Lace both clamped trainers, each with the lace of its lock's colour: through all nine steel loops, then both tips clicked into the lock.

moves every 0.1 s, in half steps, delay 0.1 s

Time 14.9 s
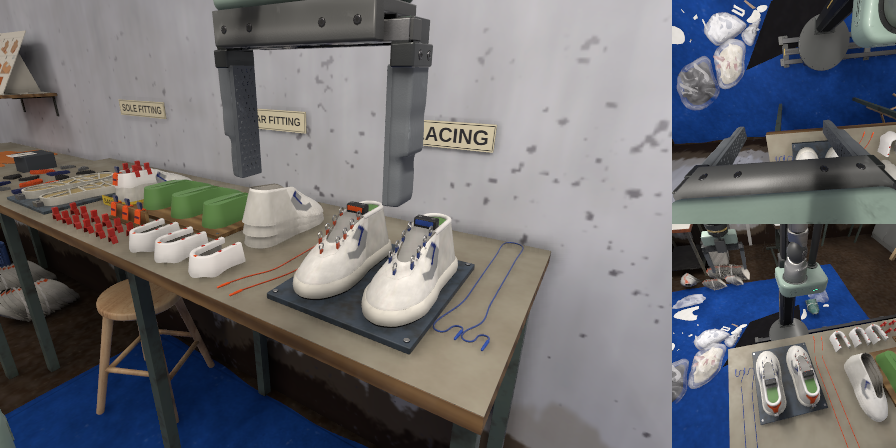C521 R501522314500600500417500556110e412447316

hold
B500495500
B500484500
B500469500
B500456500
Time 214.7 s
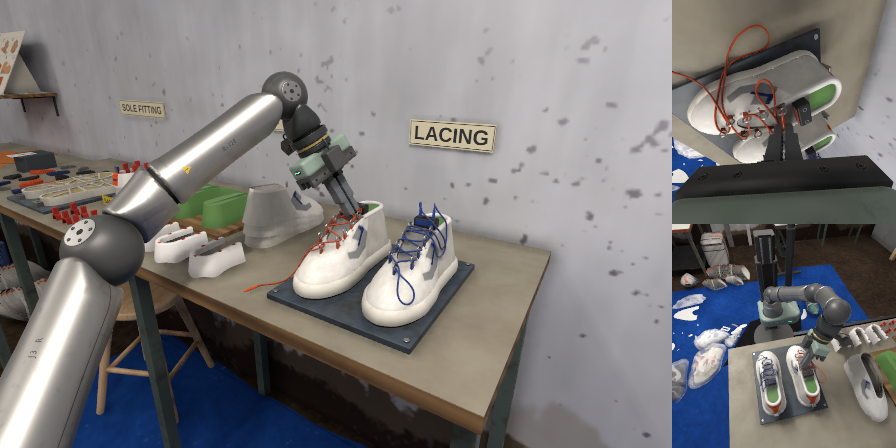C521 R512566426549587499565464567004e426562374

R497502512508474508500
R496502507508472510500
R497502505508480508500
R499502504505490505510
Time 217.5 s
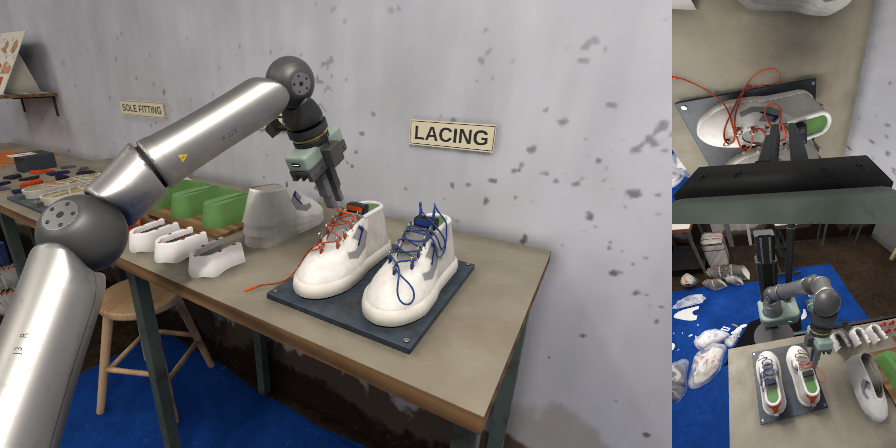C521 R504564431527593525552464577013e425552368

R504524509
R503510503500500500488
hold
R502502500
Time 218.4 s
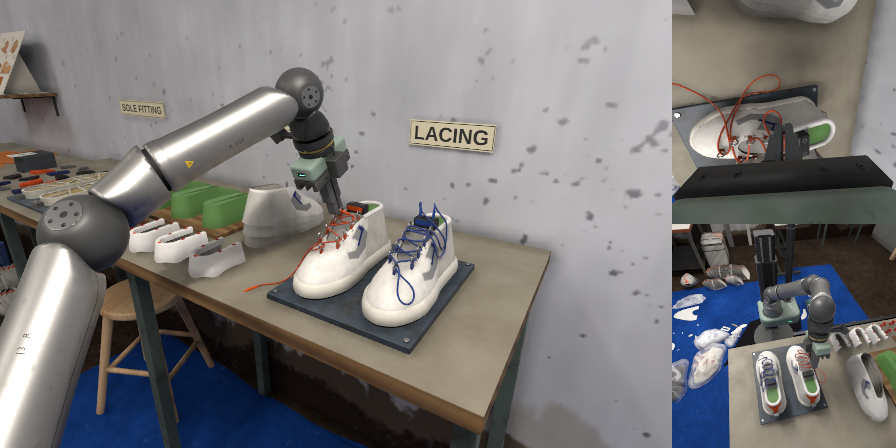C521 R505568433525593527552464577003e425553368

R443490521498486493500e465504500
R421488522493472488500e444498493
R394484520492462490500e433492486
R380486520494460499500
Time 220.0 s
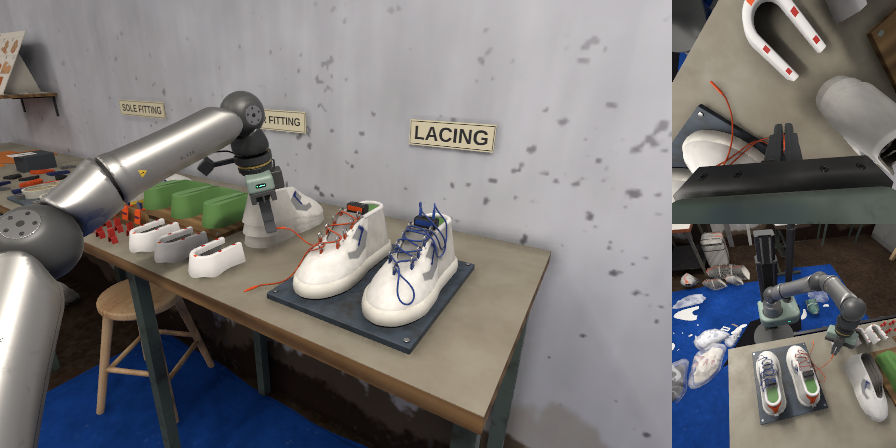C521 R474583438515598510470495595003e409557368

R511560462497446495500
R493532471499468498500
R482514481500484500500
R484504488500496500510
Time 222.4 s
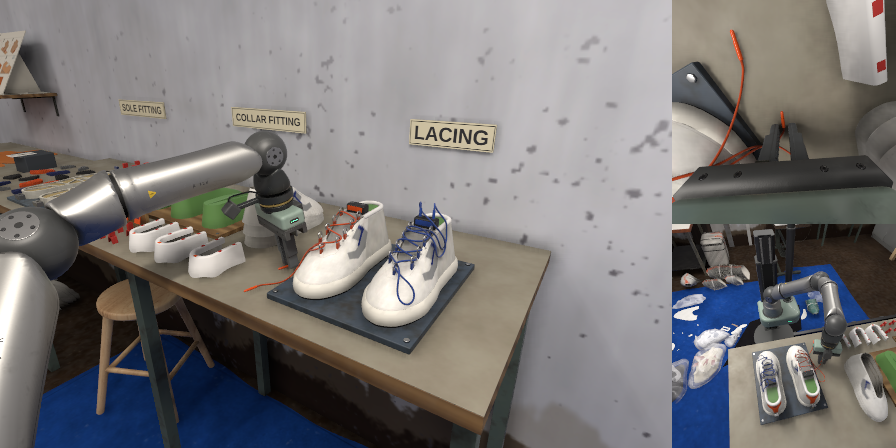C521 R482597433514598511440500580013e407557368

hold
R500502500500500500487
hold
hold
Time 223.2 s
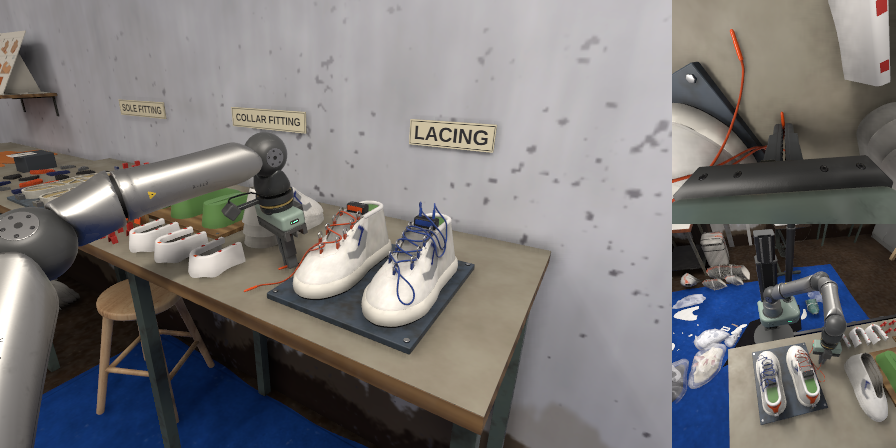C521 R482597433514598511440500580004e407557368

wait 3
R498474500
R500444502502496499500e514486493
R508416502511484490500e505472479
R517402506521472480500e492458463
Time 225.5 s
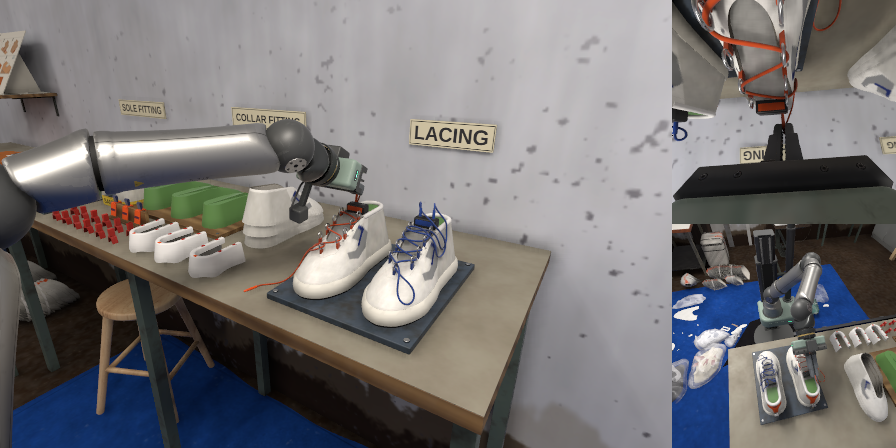C521 R515560440548549572417500555004e410538351

R495502495500500502500
hold
R498496500
R500488500
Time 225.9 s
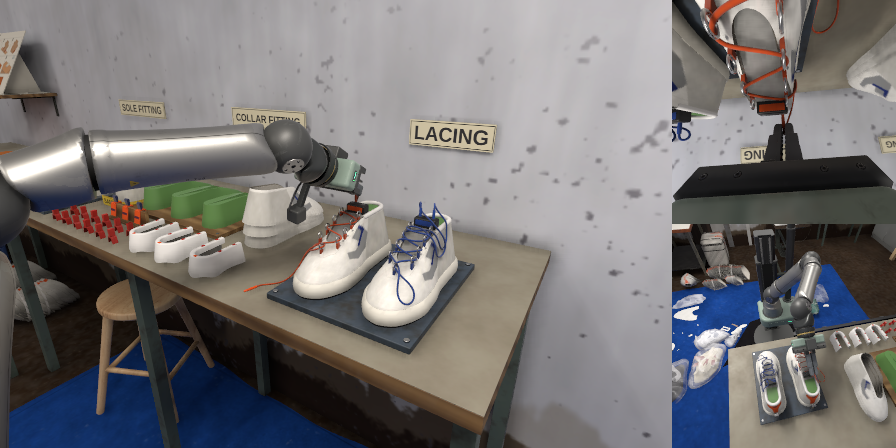C521 R515560439548550572417500555004e409537350

R499484498
R495486495
R492492490
R493500488
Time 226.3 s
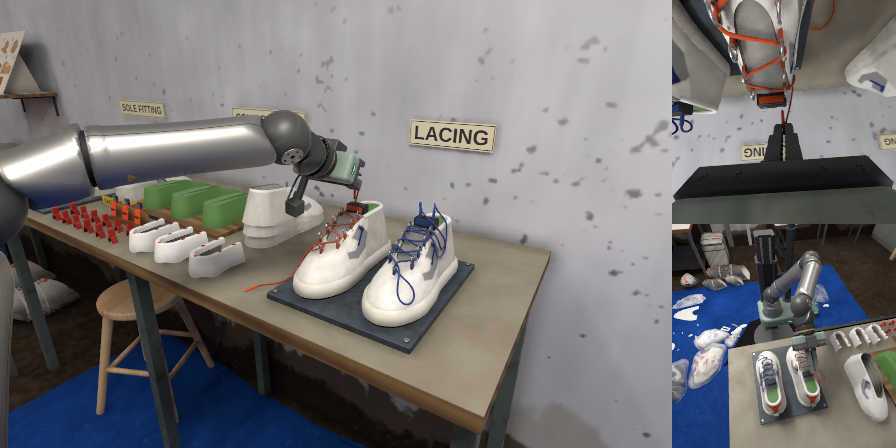C521 R514556438548550572417500555004e409537349

R494502490
R497502495
R499502498
hold
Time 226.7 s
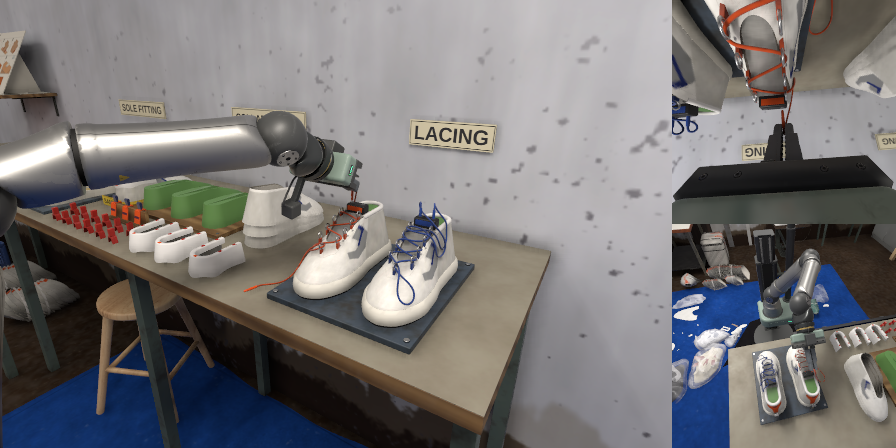C521 R513557437548550572417499555004e408536347

hold
hold
R500504500
R502508500e496506507
R500510502e496506507
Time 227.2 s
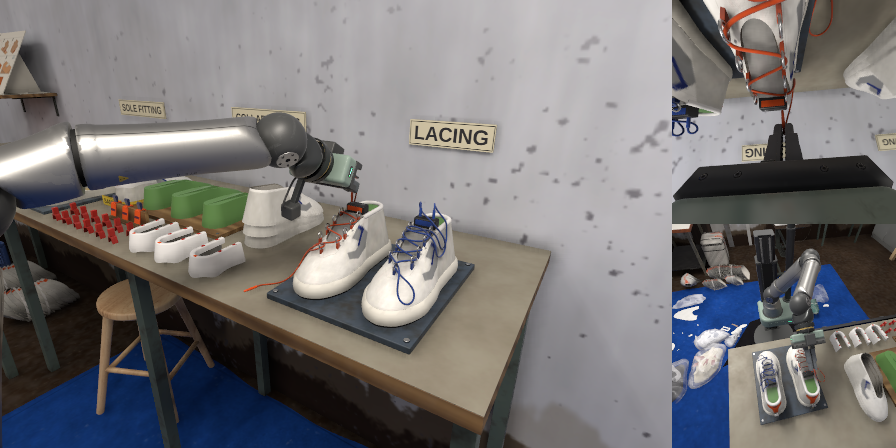C521 R513558436548550572417499555004e408536347

R500512502
R500512500
R500510502
R500508502
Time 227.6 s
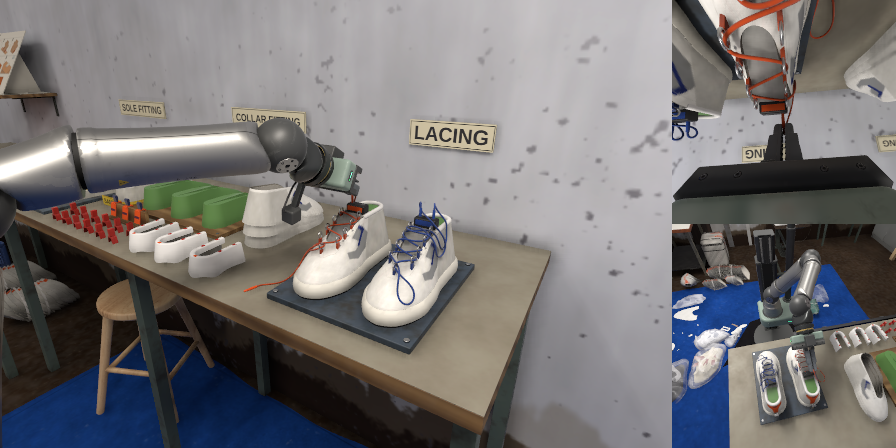C521 R513559436548549573417500555004e407536348

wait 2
R500504500
R500502500500500500510
R500500500500500500509
hold
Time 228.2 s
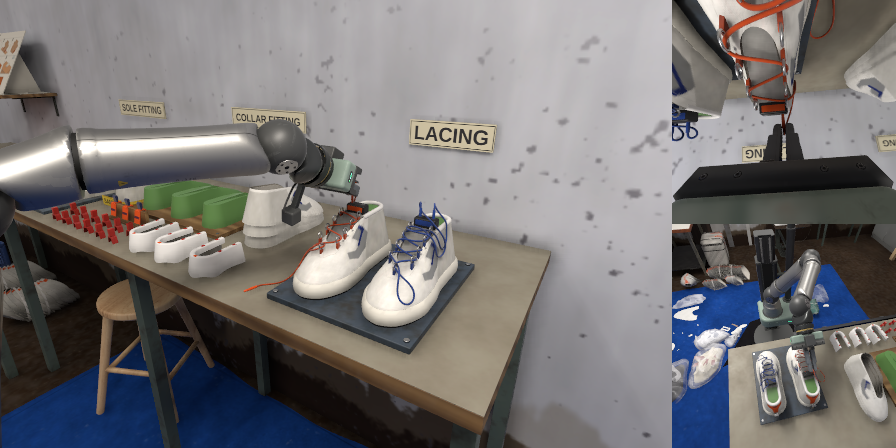C521 R513559436548549573417500555014e407536347

hold
hold
R496496493
R490486483497500503500
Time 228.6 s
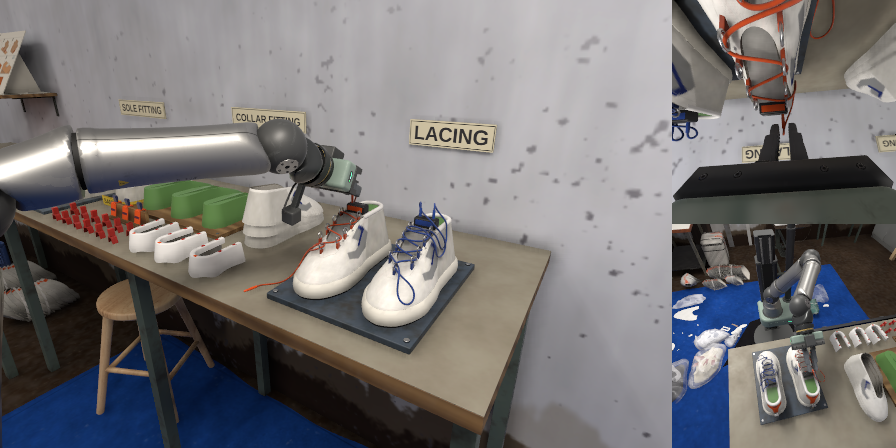C521 R513559436548549573417500555013e407536348

R480458472483500512500
R467442467468502521500
R435464470463510526500e497518522
R401494482465516526500e472528524
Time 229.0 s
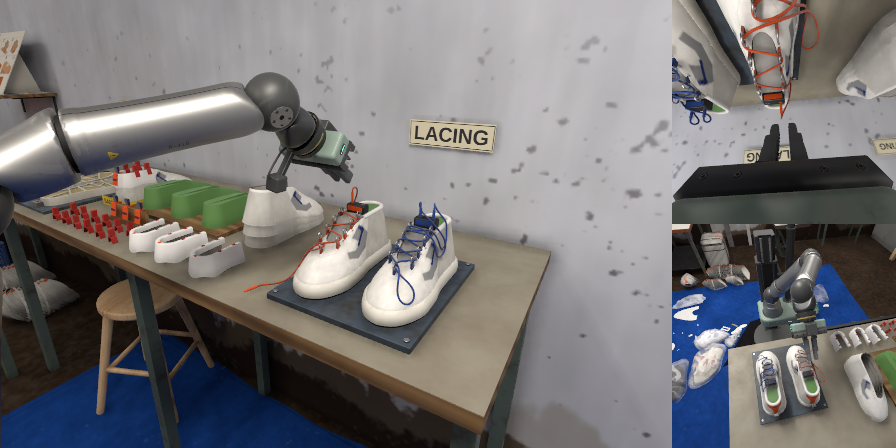C521 R507550430543565563418499557013e408536347

R380514495467518525500e462528522
R382522494469518525500e465524516
R410532482474516522500e469518507
R443544465479512518500e469512499
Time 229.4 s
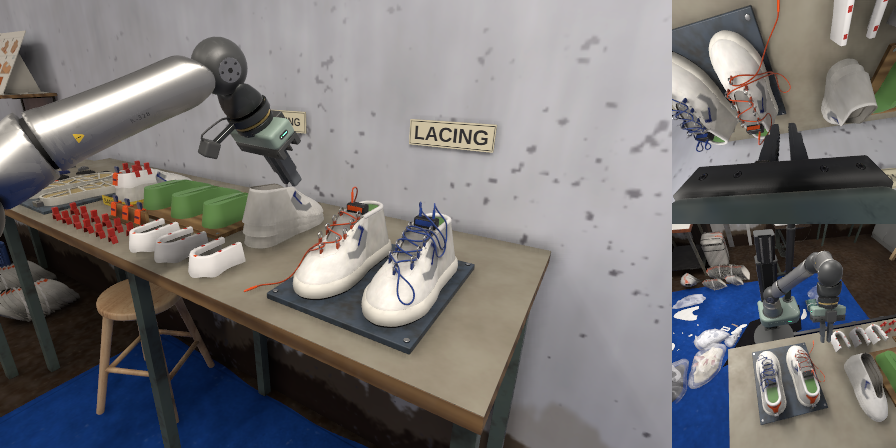C521 R482553428535585540426499567013e400541351

R461568458484510515500e463512493
R466590461487508513500e455516491
R470610462488508514500e451524496
R474620465489508512500e454528501
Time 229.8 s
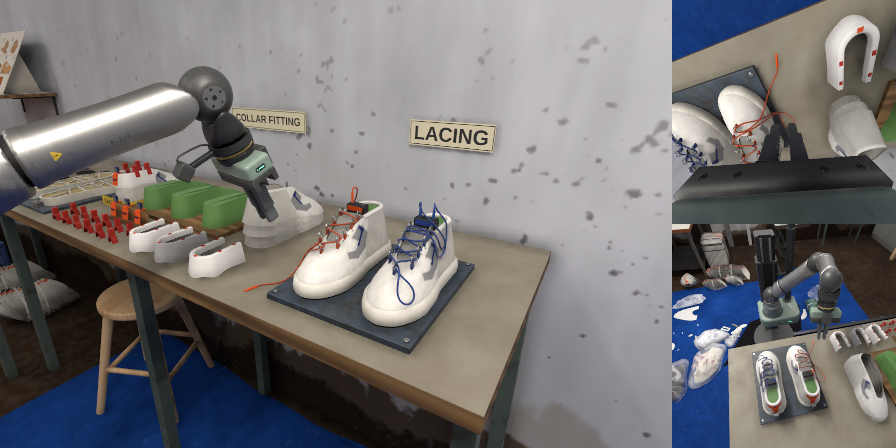C521 R474569419528592528431499573013e392544350

R480606472489506510500e466526504
R486578482492504506500
R494542490
R499514498498502501500
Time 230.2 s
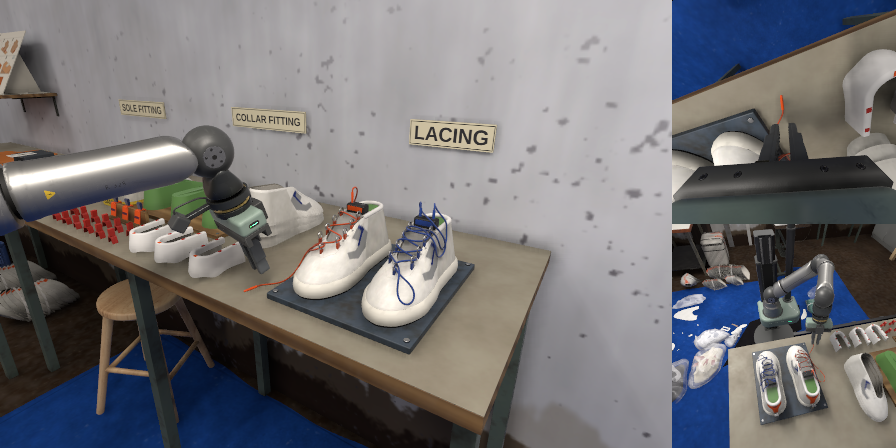C521 R470590414524595521435500576013e384550350

hold
R500500500500500500500
hold
hold
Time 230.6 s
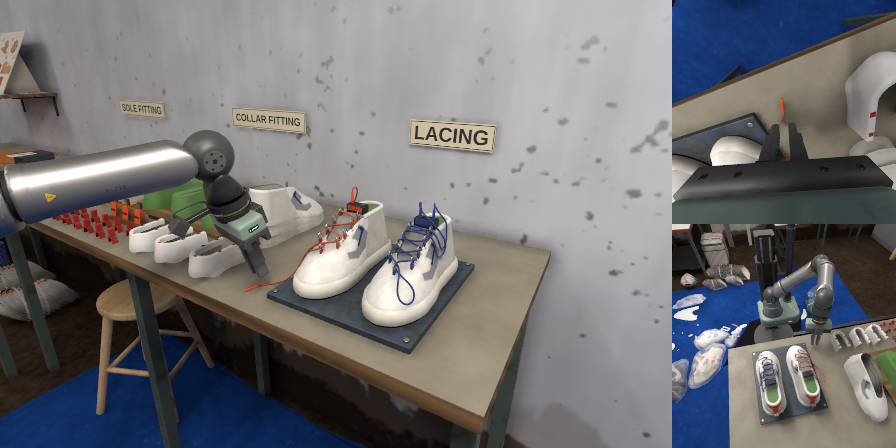C521 R470591413523595520435500576013e383550350

R495510497503498497500
R491522494505498495500
R493524496503498497500
R499522498
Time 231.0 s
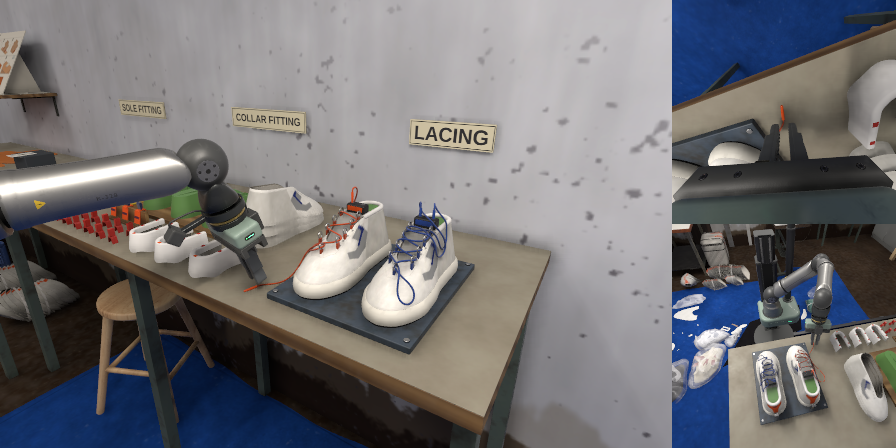C521 R469594413525594523434500575013e381551349

R500516500
R500510500
R500504500
hold
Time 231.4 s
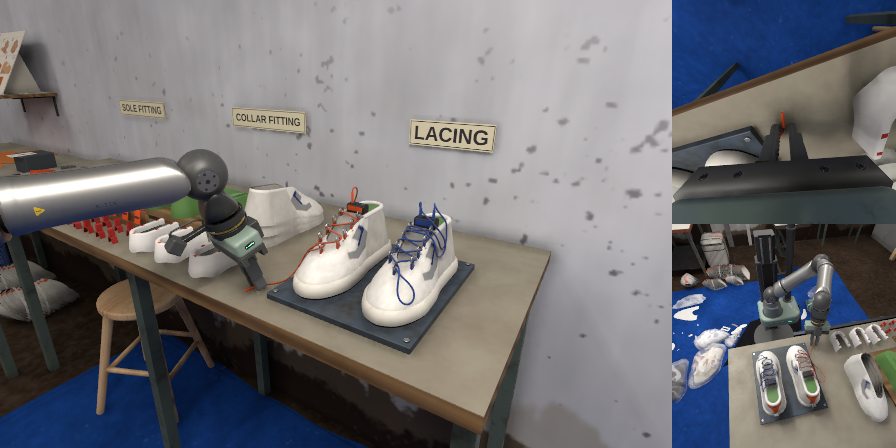C521 R469597413525594523434500575013e380551349

R500500500500500500488
hold
hold
hold
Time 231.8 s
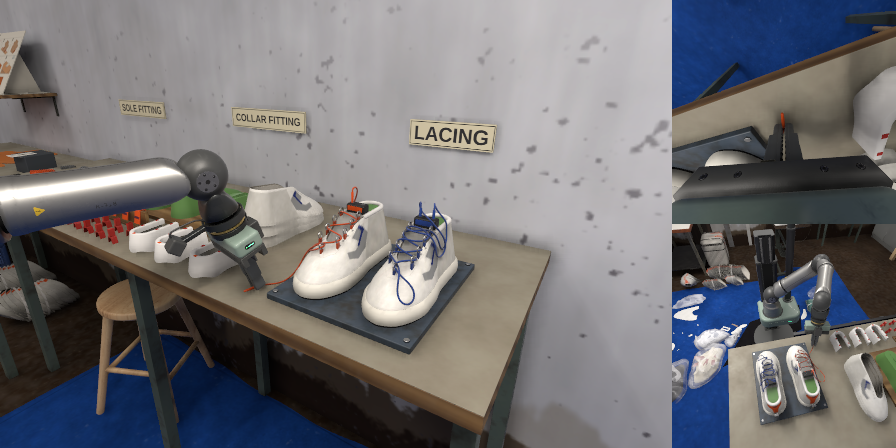C521 R469597413525594523434500575004e380551349

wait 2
R500474500
R503446503502500499500e511490498
R521436522512498495500e520486503
R545438542521494489500e532482506
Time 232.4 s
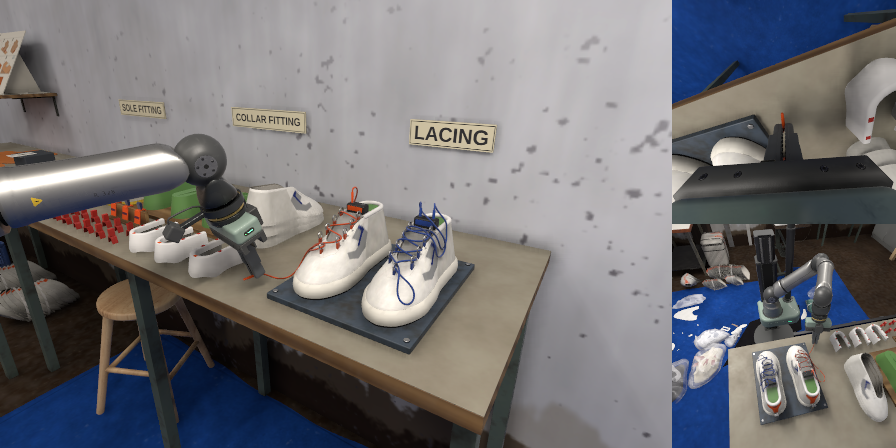C521 R470589413526593525434499575004e381550348

R567442547526492486500e541480510
R577448539524490485500
R569454494511478488500
R556458448498474493500
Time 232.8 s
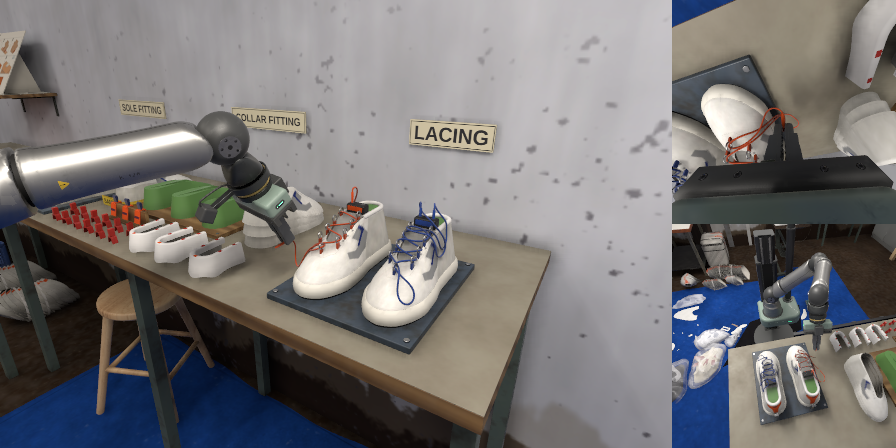C521 R484577422532585541428494569004e389546350

R557474436503512505500e527480490
R562492449515558516500e512518528
R546498470518582519500e498540549
R526496486520588521500e495550556
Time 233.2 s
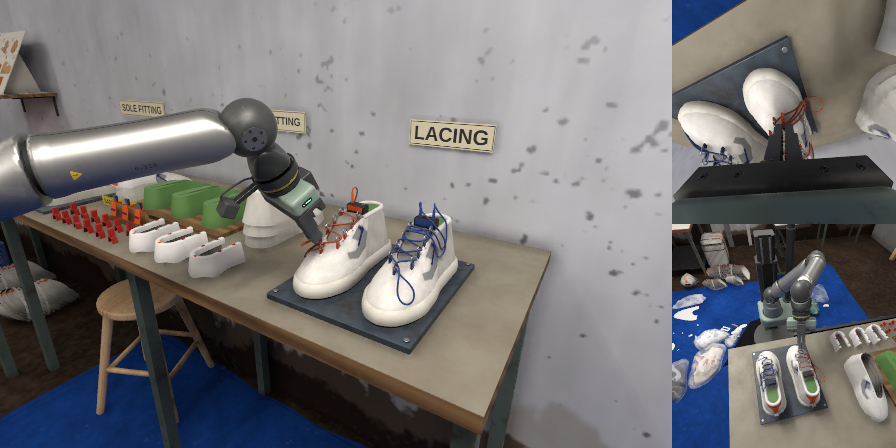C521 R497572410536585539444485582004e396541349

R515498497521588522500e498556557
R515496499520590517500e507558555
R513496499515590508500e510568560
R513494499507592498500e517578566
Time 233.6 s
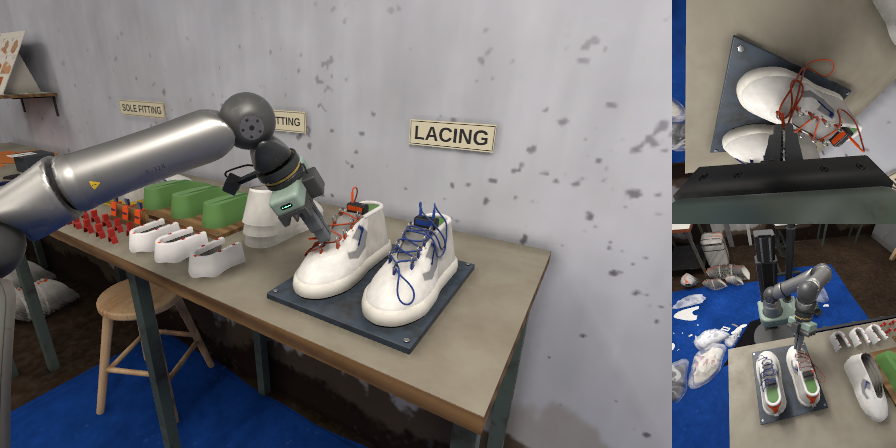C521 R501571409546586524510468594004e396553361

R514494501502594490500e535580566
R514498503499586487500e550568557
R509508504500554492500e539544536
R505512505500520498500
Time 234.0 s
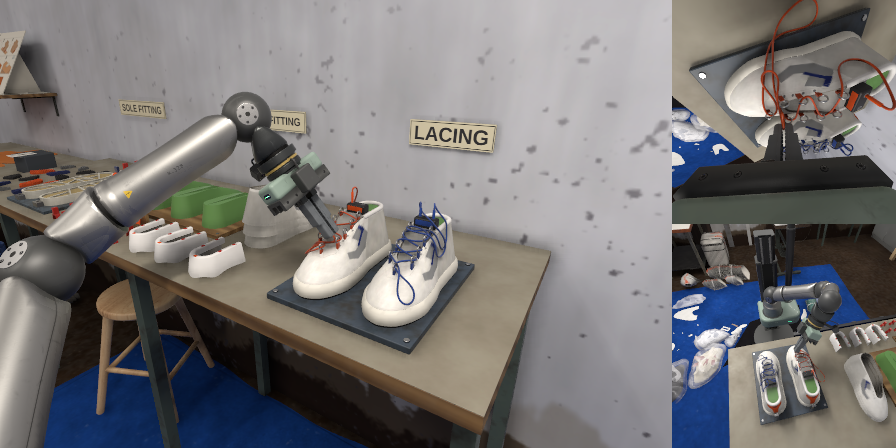C521 R503571409557582490563464569004e403569375

R499508504
hold
R500500500
hold
hold
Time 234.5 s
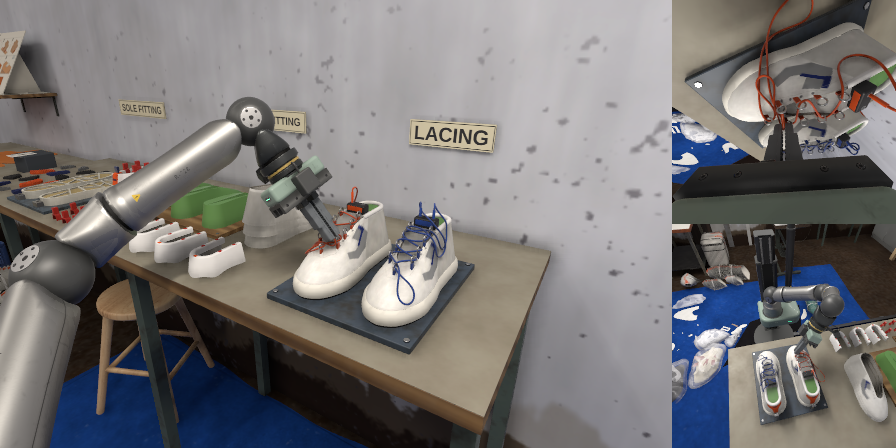C521 R503572410557582488565464567004e405572376

R498500501
R497500505
R494502507
R494502507
R494502509503490503500
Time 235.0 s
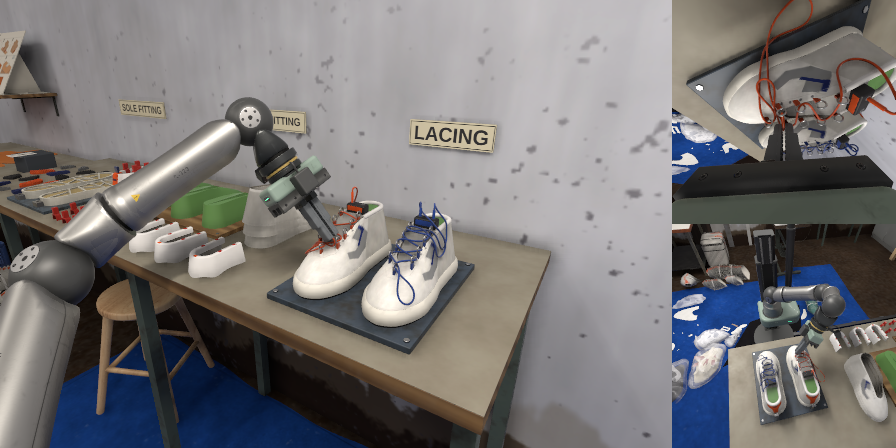C521 R503572411557582489565464567004e405572376

R495504511507480506500
R496504509510474509500
R498504510510472511500
R499502506506480508500
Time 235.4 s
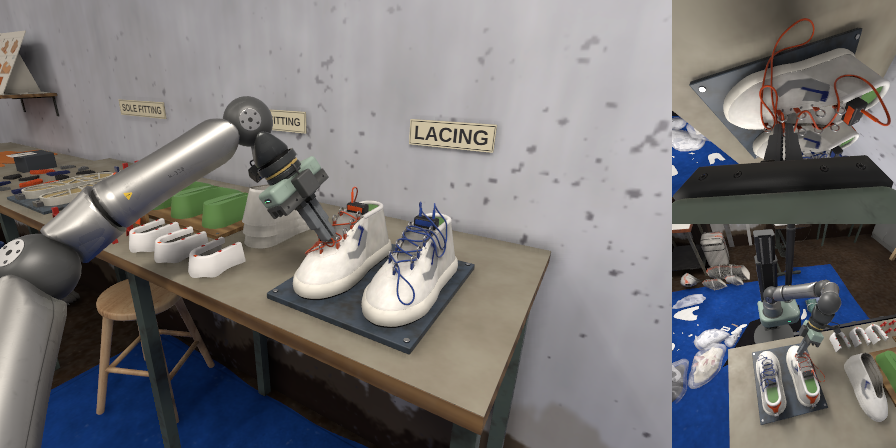C521 R502573413553585502556463574004e402569374

R499502506503490505510
R497500503501496502509
hold
R500500500
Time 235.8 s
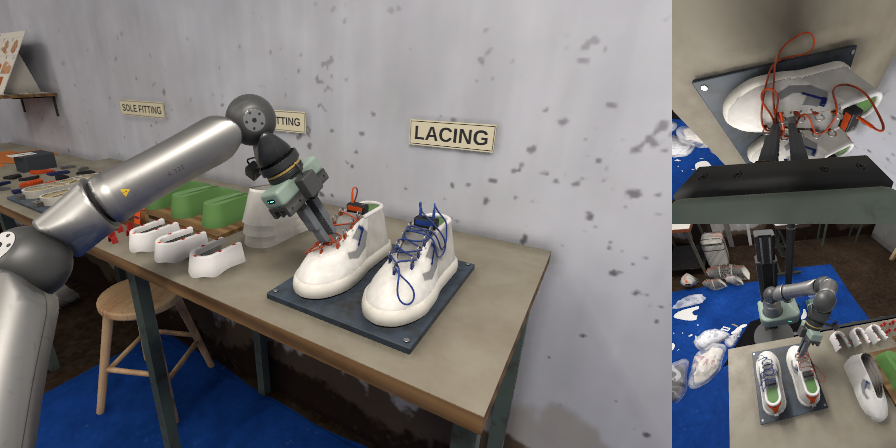C521 R501573414550586508552463577013e401565371

R500498498
R499488496
R495480495501498502500e505490497
R481482504509492514500e510472486
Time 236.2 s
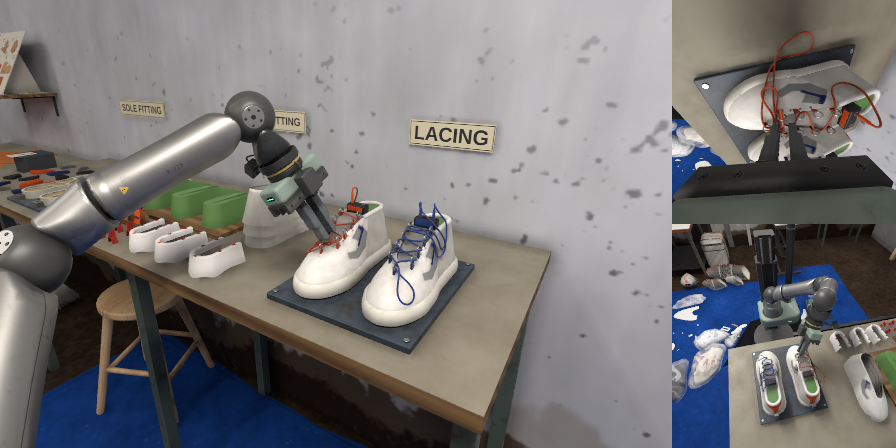C521 R501572413550586508552463577013e402564371

R470488513516488527500e512456476
R474494512514492520500
R487502511
hold
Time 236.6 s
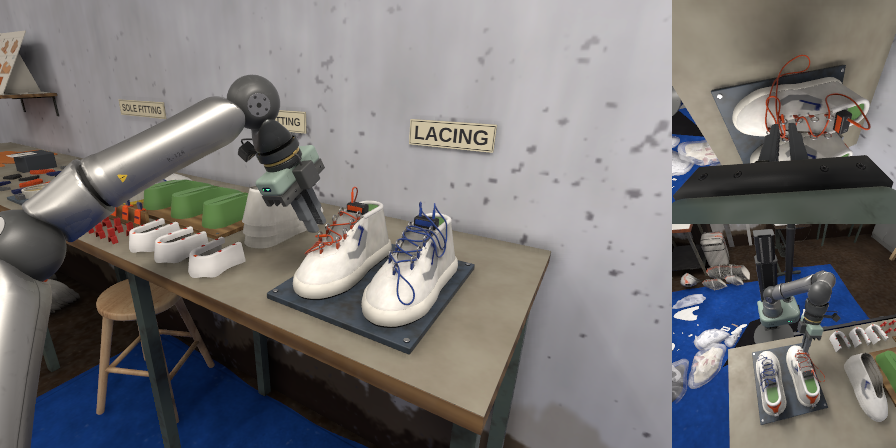C521 R496569415537591518552463577013e403558368

hold
hold
R494506507501498504500
R488512514504496507500
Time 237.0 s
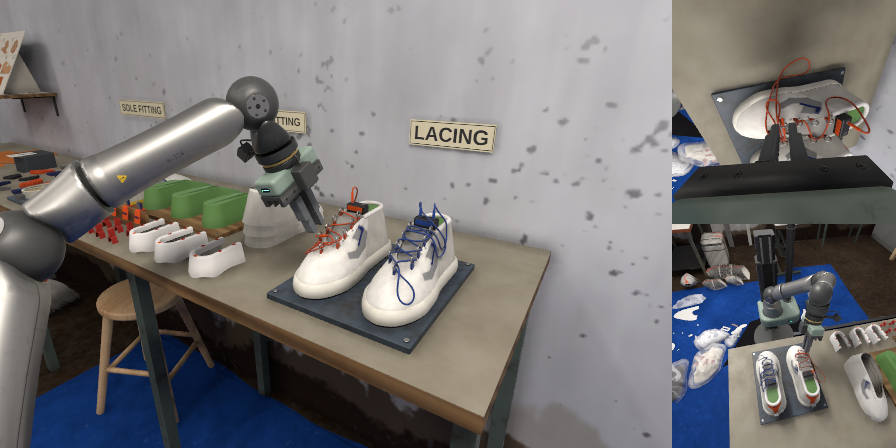C521 R496570416537591518552463577013e403558368

R497522514
R503528511
R504522507
R503510503
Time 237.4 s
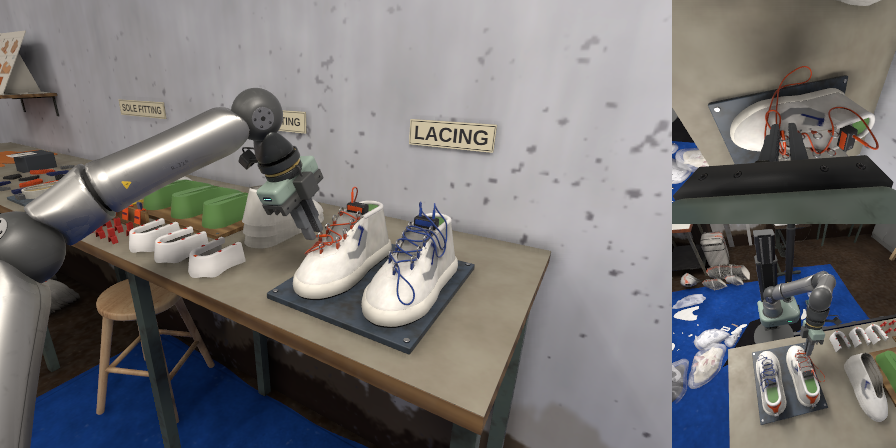C521 R495575419534592521552464577013e403558368

hold
hold
R500500500500500500488
hold
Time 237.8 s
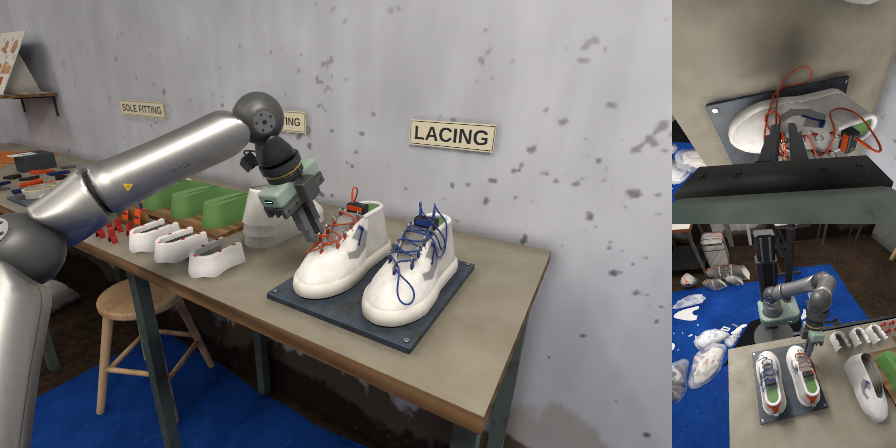C521 R495576419534592521552463577013e403559368

hold
hold
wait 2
R488500507
R471498516500498500500
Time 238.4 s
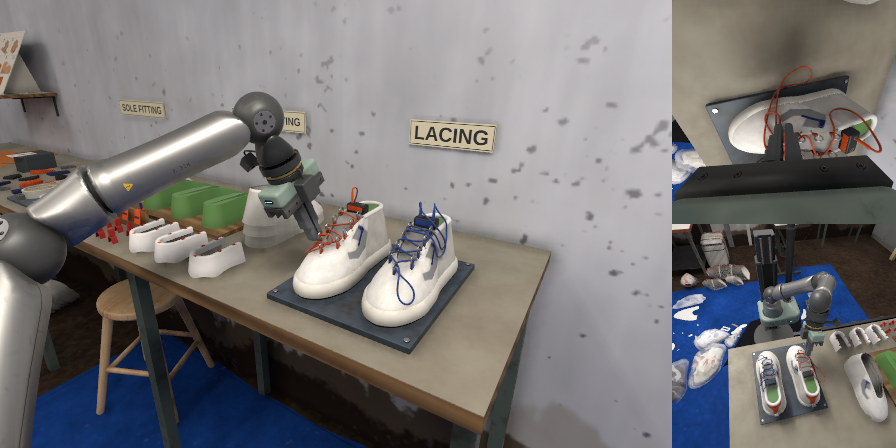C521 R495576419534592521552464577003e403559368

R450490521498484500500e474500489
R429480520498468500500e464490477
R410468515499460504500e460474461
R394462513500456510500e462464452
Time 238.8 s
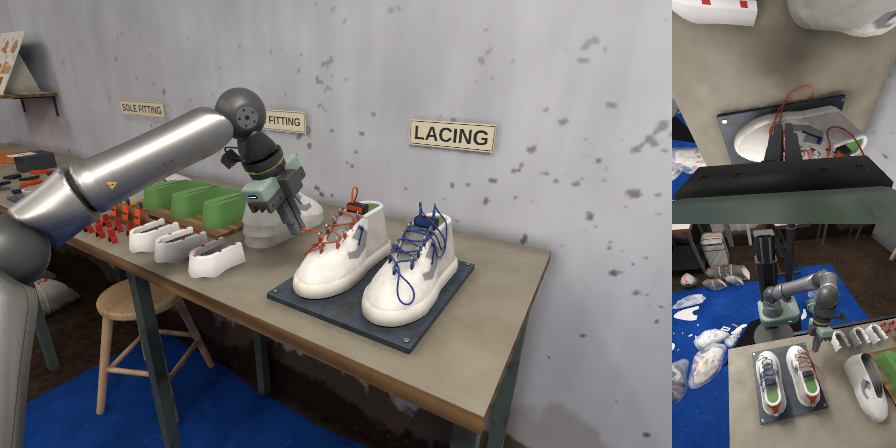C521 R485574423532592524542464583003e397558366

R382464519502462517500e470464454
R378468526503468521500e481468460
R399476525503472523500e497470470
R432486518499472520500e515472479
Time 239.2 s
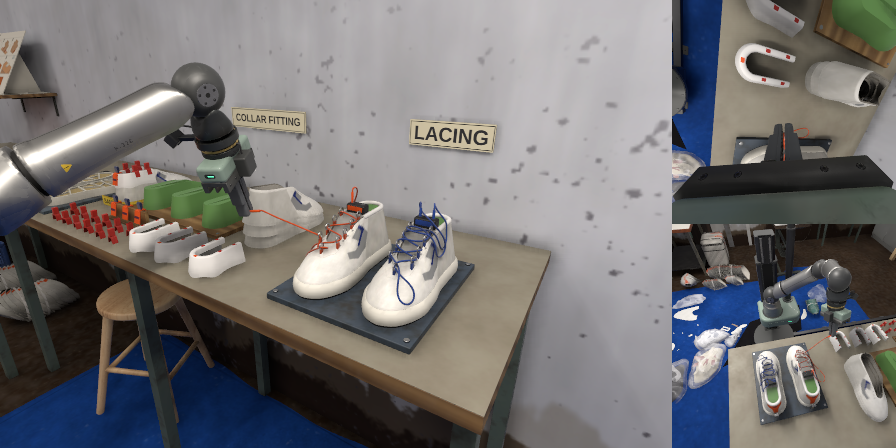C521 R460566427513594532520466592003e390551356

R481516504485464504500e529474491
R528546488472458487500e531492510
R559576477468454480500e520516528
R572598468466452477500e507530532
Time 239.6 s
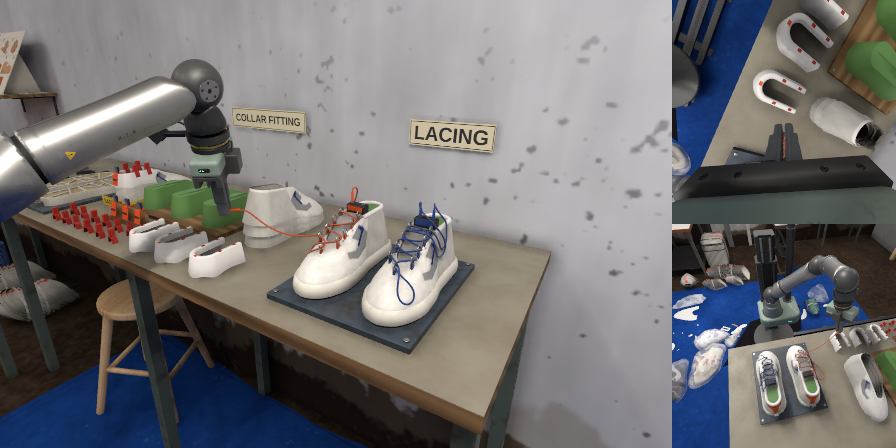C521 R454569428502597523495477597003e395546354

R563604460474440479500e492520517
R545598458485430486500e481504493
R520572460494440492500e478492480
R498544465497458497500
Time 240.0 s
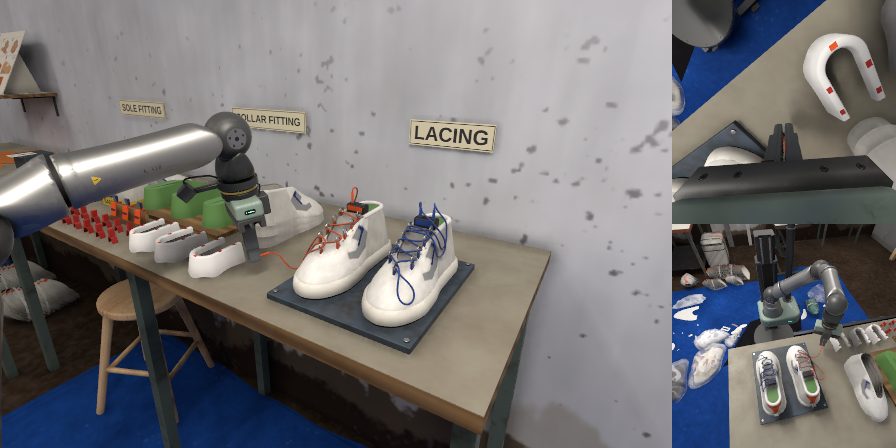C521 R467591420510599508451498587003e394550357

R485520476499476498500
R485508486500492500510
R489502493500500500509
hold
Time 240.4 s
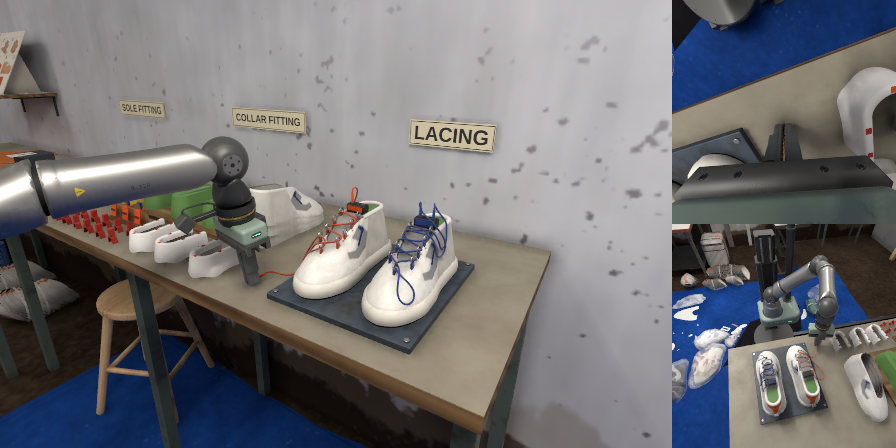C521 R465597415510599509434500575011e390548353

R500500500
R502496500
R500484500
R503472503502500499500
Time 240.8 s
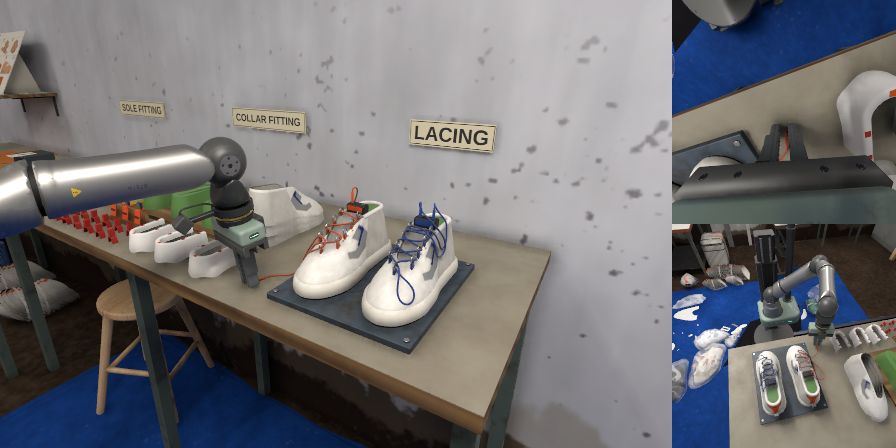C521 R465597414510599509434500575012e390548352

R523472522508500494500
R542478537509500490500e523508524
R532490528506500493500
R512498511503500497500
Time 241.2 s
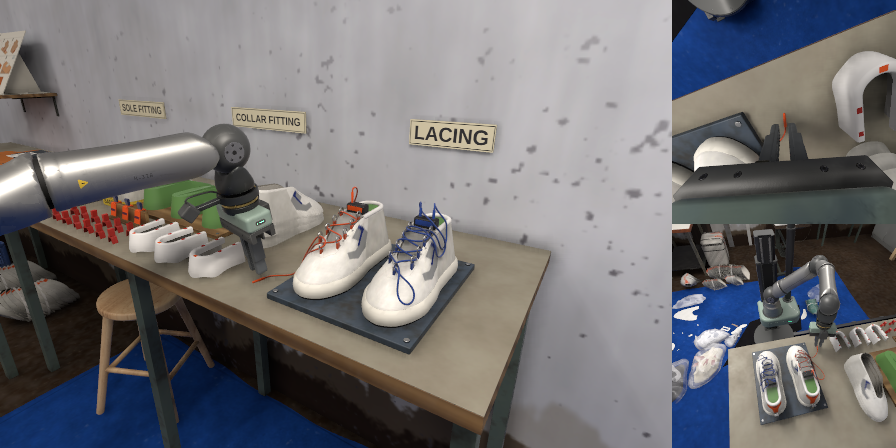C521 R470591419514598513434500575012e393547354

hold
R500500500
R500502500
R500512502500502500500
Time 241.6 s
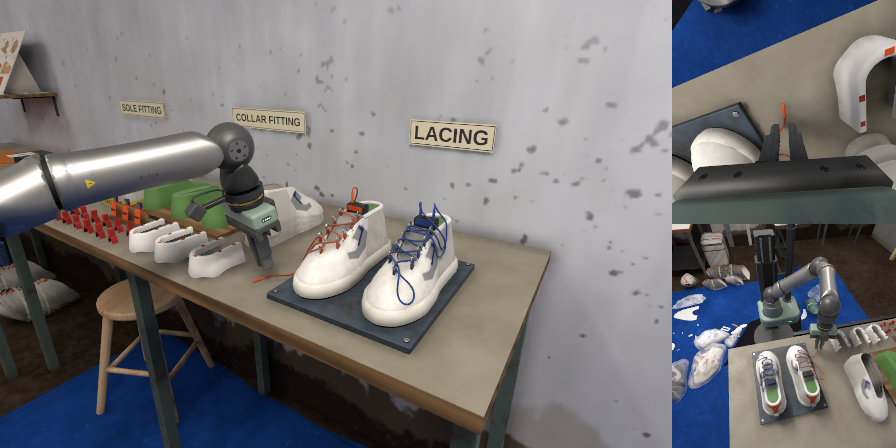C521 R471591420516598514434500575012e393548355

R499524504500504500500
R499528504
R500524500
R500516500
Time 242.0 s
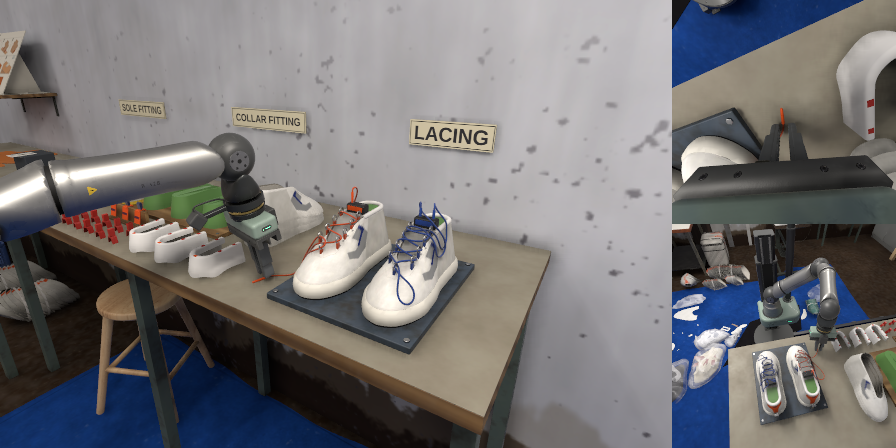C521 R471596421516598514435500576012e393549356

R500508500
hold
R500502500500500500488
hold
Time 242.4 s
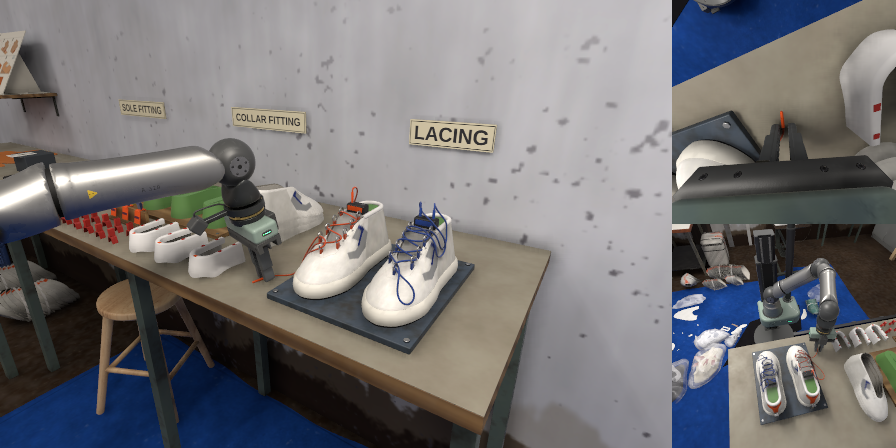C521 R471597421516598514435500576012e392550356

R500502500
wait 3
R500476500
R502450500500496498500e512488495
R509436504504468491500e512476478
